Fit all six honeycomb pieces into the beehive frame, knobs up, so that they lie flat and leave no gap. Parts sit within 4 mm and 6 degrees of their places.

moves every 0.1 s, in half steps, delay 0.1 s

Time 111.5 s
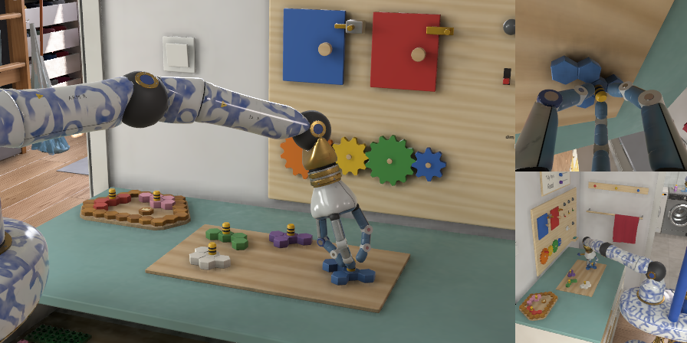C517 R545652602531593480573463443020t500482646i516509646m485509647e451575588

Rt500505500i496498500m505497500
Rt500505500i496497500m503498499
Rt500505498i493496497m508495496
Rt500517490i479488485m523487484
Rt500526482i468481472m534480471
R500496500t500521486i473484479m529483477
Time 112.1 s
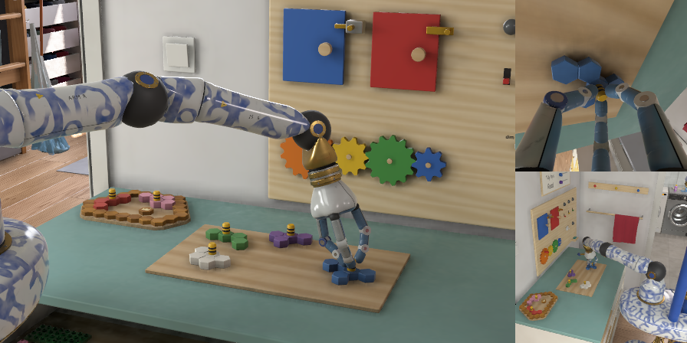C517 R545652602531593480573463443011t500487646i512507646m488507647e451575588

R500476500t500520488i474485480m528484478
R497452503
R478430517500492500500
R455422537500482500500e440430544
R430438559500472500500t500521487i472485479m530483477e420430552
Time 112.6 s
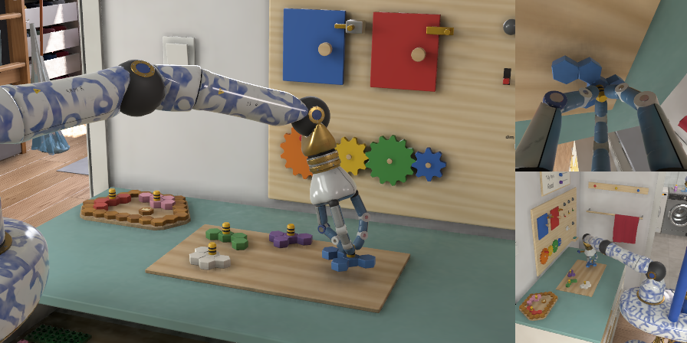C517 R545646602531593480574463443010t500488645i512507646m489506646e449568590

R416462572500466500500t500524484i469483474m533482472e415438549
R409482578501462502500t500527482i466481470m535480468e418448540
R407492579499460503500t500528480i465481468m536479466
R409498578499456503500
R409500578501454502500t500527481
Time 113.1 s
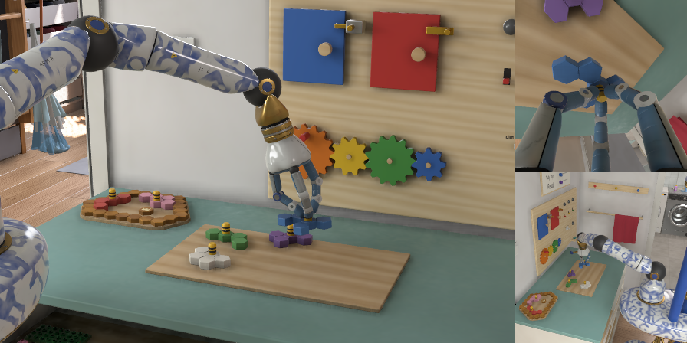C517 R523634621536593492588463470009t500488645i512507646m489506646e427552602

R410500576501454502500
R412498573499452503500
R414498573499450503500
R414500575501450504500
R416500574501450504500e470478497
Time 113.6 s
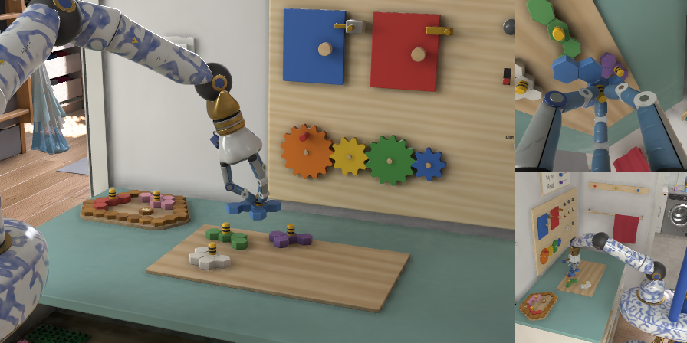C517 R500634642535593507593464511009t500488645i511507645m489506646e412541603

R416498572499448503500
R416498574499448503500m537480466
R416500574499448503500
R416498574501448502500
R414498575501450502500
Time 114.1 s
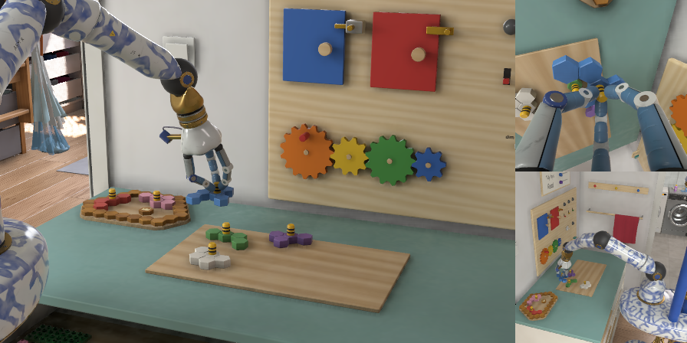C517 R479634660528594519581466548009t500489645i511507645m489506646e406537603

R414498575499452503500
R414500575499454503500t500525484i467482472m535481469
R413500577501454502500t500522486i470484476m533483473
R412500580501456502500t500523485i469484474m533483472e487532519
R412502580499458503500t500526483i466482470m536481468e486546523
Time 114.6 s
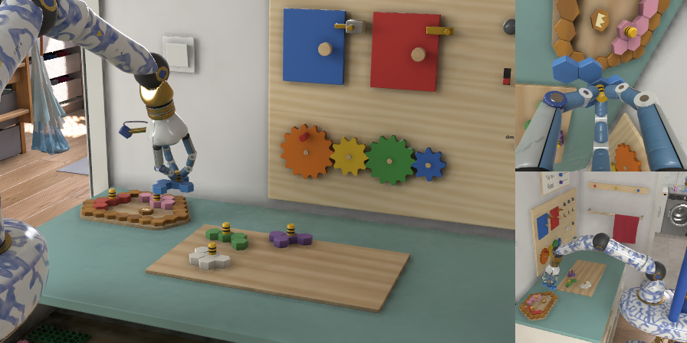C517 R454634683515595529549468581009t500488645i512507646m489507646e402540605

R412506580501462502500t500527481i465481468m537480465
R416516574501468502500
R426528565501474502500
R450540547501484502500
R473546527503492501500
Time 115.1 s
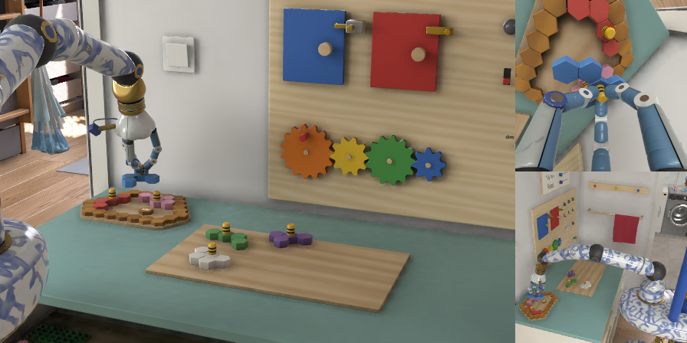C517 R431638703504595530521470593009t500489645i512507645m489507646e400555611

R489530512
Rt500522486i469484475m533483473
R500500500t500518489i473487480m529485478
hold
hold
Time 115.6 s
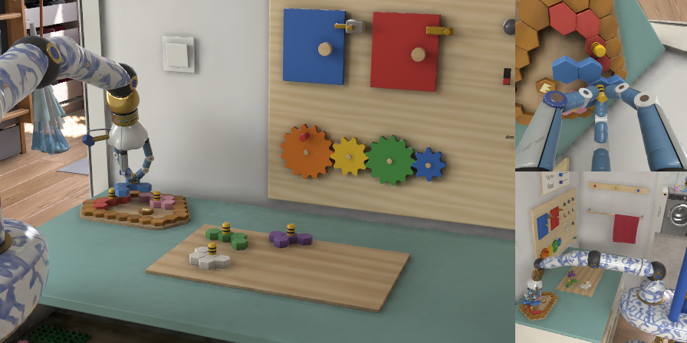C517 R427644707503595531517469593010t500488645i512507646m489507646e401563613

hold
R502502499499500498500
R502506499
R499508498499502498500
R499508498501502496500
R500510500501502496500
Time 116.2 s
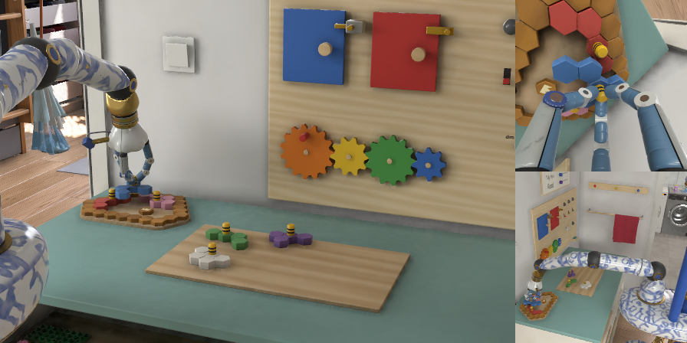C517 R427646706504595531518469593010t500488645i512507646m489507646e400564613

R502510499499502496500
R501510497499502496500
R499508498
R500510500
R500510500
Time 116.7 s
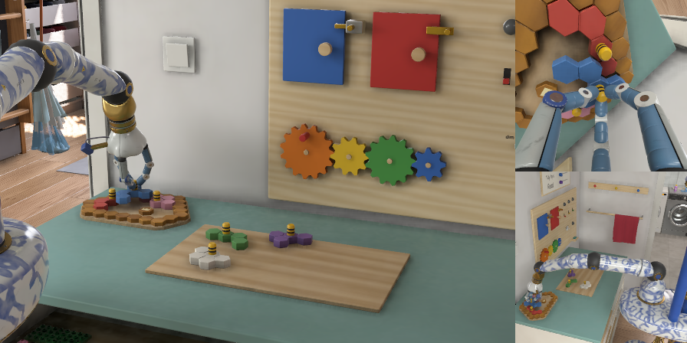C517 R427648706508595530518469593010t500488645i512507646m489507646e398565613

R500510500
R500510500
R500510500
R500510500
R500510500t500520488i471486478m531485476
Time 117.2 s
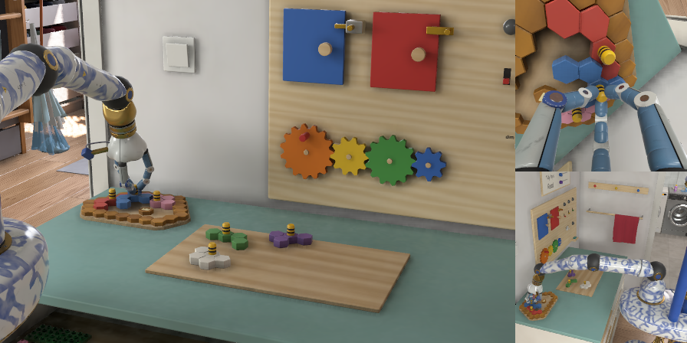C517 R427651706508595531518469593010t500488645i511507645m489507646e399567613

R500512500t500523485i468485474m534483472
R500512500t500526483i466483471m536482468
R501498502t500528481i465482469m537481466
Rt500527482
hold
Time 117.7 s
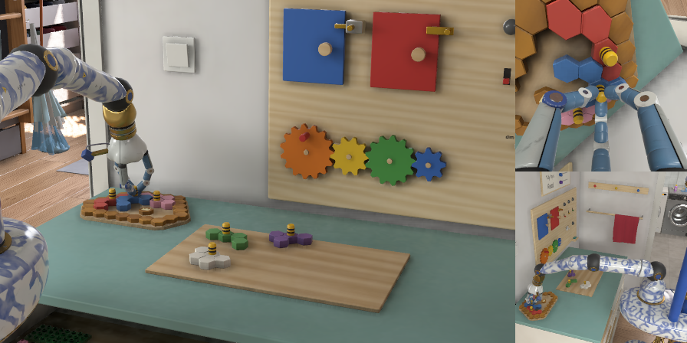C517 R428652706508595531518468593009t500488645i511507645m489506646e399567613

hold
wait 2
R500502500
R500504500
R501506502
R501508502
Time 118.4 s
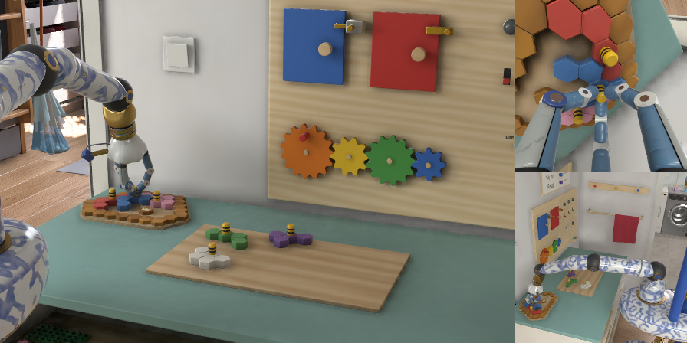C517 R428652706508595531518469593009t500488645i511507645m489506646e399567613

R500510500
hold
hold
R500502500t499524485i468483473m535482470
Ri467483473
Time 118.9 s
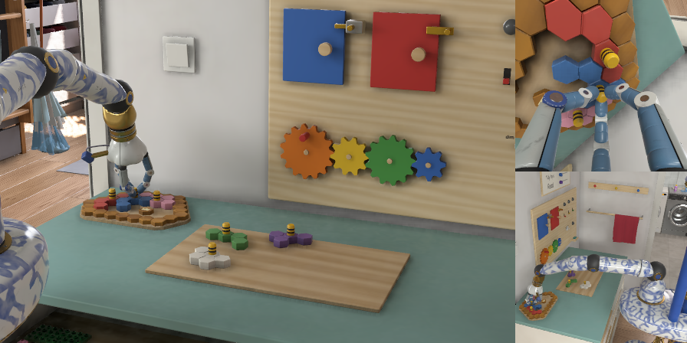C517 R427653706508595530518469593009t500488645i511507645m489507646e399568613

Rt499520489i472486479m531485476
Rt500512494i482491489m520490488
R500504500t500502499i496498498m504498498
Rt500499500i500500499m499500500
Rt500499500i501500500m499500500
Rt500498500i501501500m499500500
Rt500498500i501501500m499501500
R500488500t500494500i505503500m494503499
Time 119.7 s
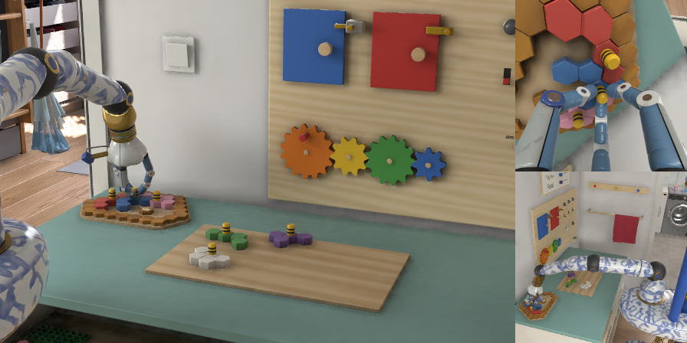C517 R427653706508595530518469593015t500485646i514509646m486508647e399568613

R500464500t500493500m494504499
R507438496502502499500t500495501i504502501m496503500
R521416487504506499500
R542412472506508500500
R567428454512512498500
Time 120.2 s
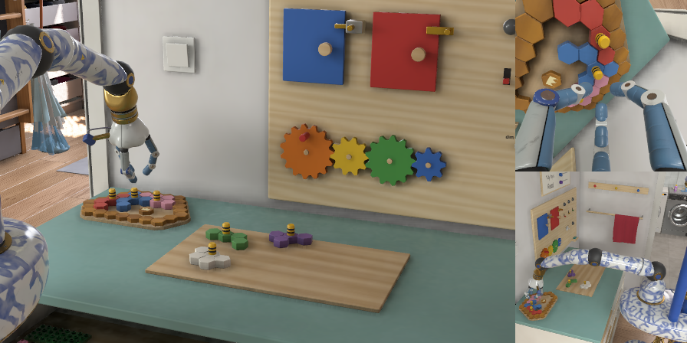C517 R431640704509594533520466592028t500478646i519511646m481512647e398558612

R589454441516514497500m500499500
R599474434519516494500
R601488433519518492500
R600496431516520491500
R601500433514520491500
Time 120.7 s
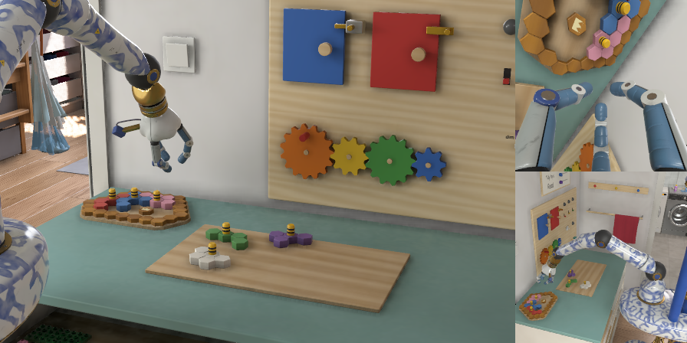C517 R455630689518587545531451582028t500478647i519511647m481511647e405535602

R603500433509520495500e546480473
R603500435502522499500e540492481
R601500435495520504500
R604498436490520509500
R606498436488518514500
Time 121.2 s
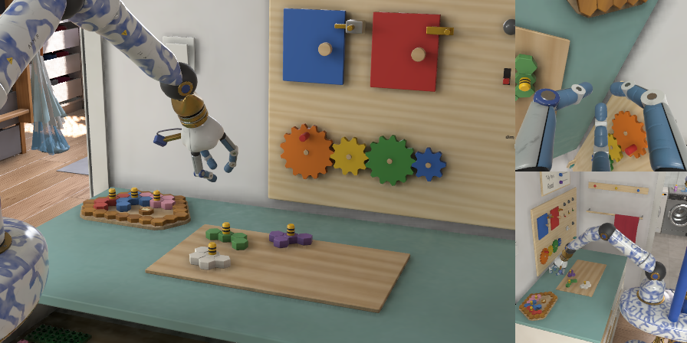C517 R482630671527586544544448573028t500478647i519511647m481511647e417530595

R606500436486516517500
R606504436487514519500
R603508439489514520500
R595518441493512517500
R579528450495508510500
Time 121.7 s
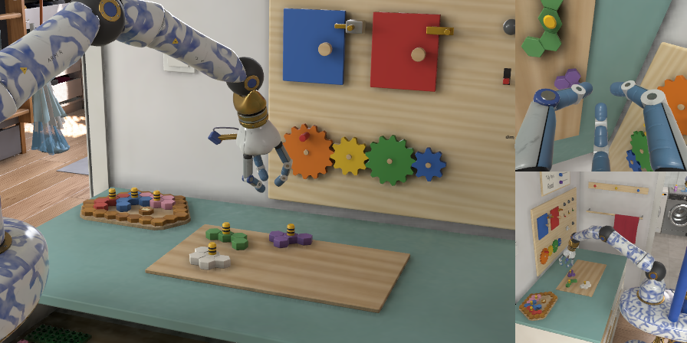C517 R507631655519593531560464571028t500478647i519511647m481511647e434541592

R555538466499506504500
R530536482
R512520492
R503504497500500500500
hold
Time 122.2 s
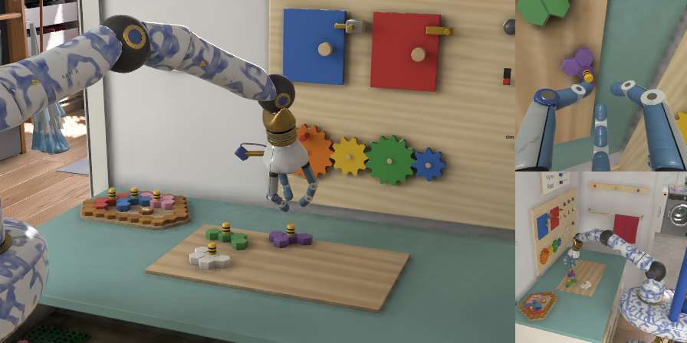C517 R519639647515595529565468569028t500478647i519511647m481511647e445551589

hold
R499520496
R498540492500498500500
R498552492
R499552496
